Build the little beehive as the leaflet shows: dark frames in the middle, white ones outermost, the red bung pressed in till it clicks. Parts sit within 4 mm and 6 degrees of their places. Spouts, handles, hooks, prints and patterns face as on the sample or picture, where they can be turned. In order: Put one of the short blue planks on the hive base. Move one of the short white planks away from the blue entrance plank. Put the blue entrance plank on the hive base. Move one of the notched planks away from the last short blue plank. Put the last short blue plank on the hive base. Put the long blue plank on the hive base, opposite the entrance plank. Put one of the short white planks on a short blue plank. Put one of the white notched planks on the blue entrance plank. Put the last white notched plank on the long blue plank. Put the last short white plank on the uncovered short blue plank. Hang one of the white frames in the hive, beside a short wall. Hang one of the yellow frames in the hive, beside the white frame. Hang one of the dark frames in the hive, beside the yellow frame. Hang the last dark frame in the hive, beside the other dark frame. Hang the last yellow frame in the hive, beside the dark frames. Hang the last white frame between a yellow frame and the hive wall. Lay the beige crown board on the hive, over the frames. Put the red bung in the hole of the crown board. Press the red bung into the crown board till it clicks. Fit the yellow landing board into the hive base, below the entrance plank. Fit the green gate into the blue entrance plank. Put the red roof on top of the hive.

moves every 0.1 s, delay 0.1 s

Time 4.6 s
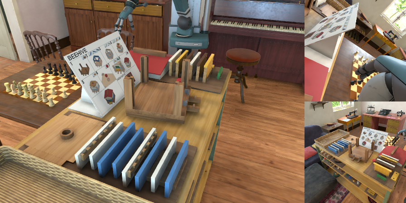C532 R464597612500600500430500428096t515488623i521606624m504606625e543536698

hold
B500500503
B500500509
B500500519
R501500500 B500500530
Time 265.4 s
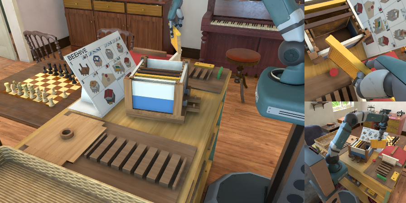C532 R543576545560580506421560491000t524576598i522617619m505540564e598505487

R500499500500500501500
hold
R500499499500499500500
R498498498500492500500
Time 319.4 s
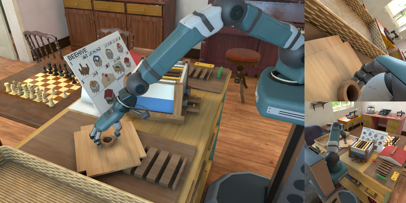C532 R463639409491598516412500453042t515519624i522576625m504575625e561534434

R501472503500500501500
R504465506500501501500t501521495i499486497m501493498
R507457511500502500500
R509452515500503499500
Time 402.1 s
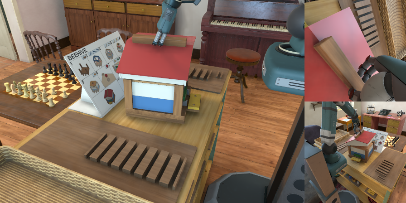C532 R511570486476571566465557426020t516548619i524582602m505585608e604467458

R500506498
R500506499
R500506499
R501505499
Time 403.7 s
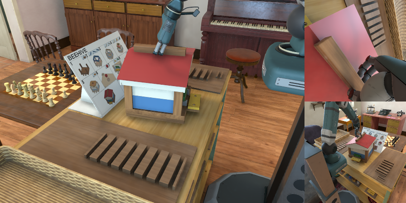C532 R512580489477571567464558427020t518547619i524581601m505583607e598470460

R502504507
R502504507501500500500
R503504507
R503506508
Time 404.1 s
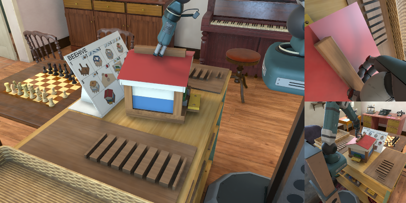C532 R513582490477570567464558427020t518547619i523581600m505583606e597470461

R503507509
hold
hold
hold
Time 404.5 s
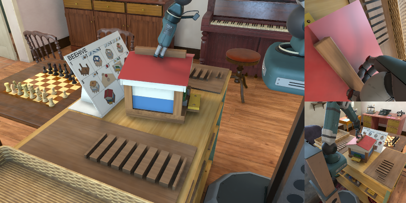C532 R513584492477570567464558427020t518546620i523580599m505582605e597471461

Rt502514491i500499500m500499500
Rt498492500
Rt498489500
Rt497488500
R501501504t499495501
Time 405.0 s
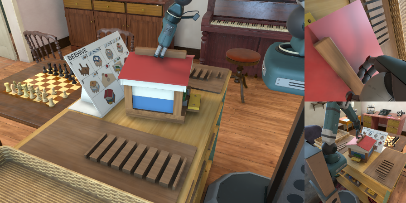C532 R513584492477570568464559427029t517536620i523580599m505581605e597471462

Rt501504500
Rt501507500
Rt501506500
Rt501504500
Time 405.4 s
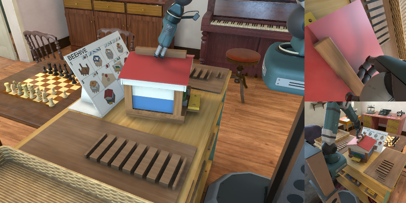C532 R513584493478570568464559427025t517540620i523579599m505581605e596471462

hold
hold
R500492499
R500482498t501504498
R502473498500500499500t500502499
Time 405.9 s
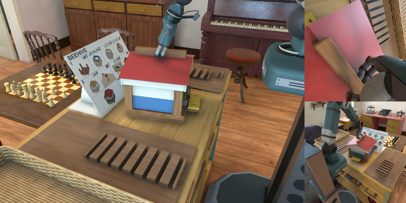C532 R513582492477570568464559427023t518542620i523579599m505581605e599470461

R506469499500500498500t499494503m500501500
R510475499500500497500t498489504
R508488500t498489504
R503497500500500499500
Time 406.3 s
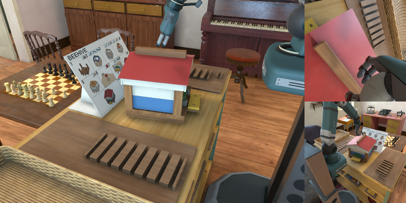C532 R516571492479571567466559427029t517536622i523579599m505582605e605467460

Rt499496501
Rt505500501i500500504m500501504
R502491500t532516495i500502506m500502506
R503479499t548534481
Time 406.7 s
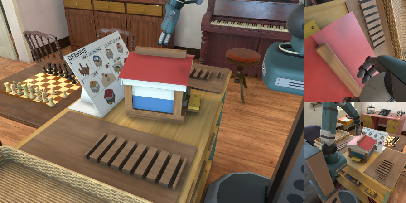C532 R516571492479571567466559427034t520532624i523579602m505583608e606467459

R515473495t542549465
R529473491t516550460
R539475488t501533472
R540479487500500500500t500513487
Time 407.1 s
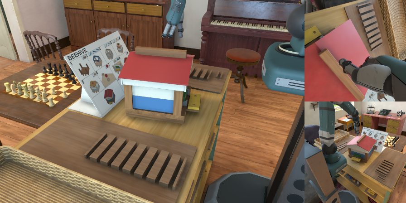C532 R523561489479571567466559427000t570579593i523581605m505584611e616464457

R533485490t497505497
R523490494t497501501
R513495497t497502500
R504498499
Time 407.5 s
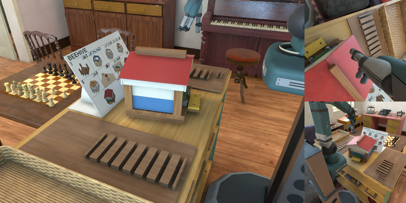C532 R537554485478571567466559426000t566595580i523581605m505584611e632462453

hold
hold
hold
hold
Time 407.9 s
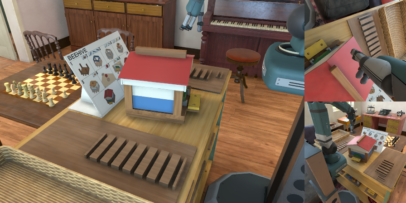C532 R538553484479571567466559426000t564596580i523581605m505584611e633462452

hold
hold
R501500501
hold
R500500500
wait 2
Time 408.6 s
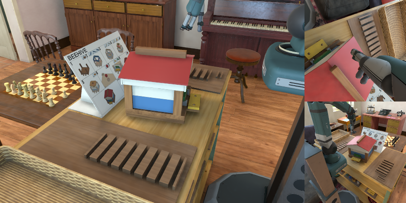C532 R538554485479571567466559426000t564596580i523581605m505584611e633462452

hold
hold
hold
hold
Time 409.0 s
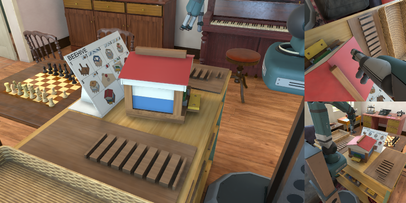C532 R538554485479571567466559426000t564596580i523581605m505584611e633462452

hold
hold
hold
hold
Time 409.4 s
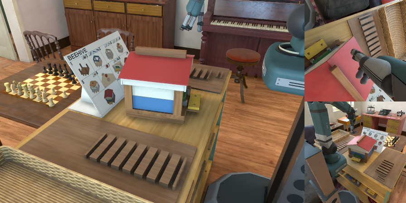C532 R538554485479571567466559426000t564596580i523581605m505584611e633462452

done
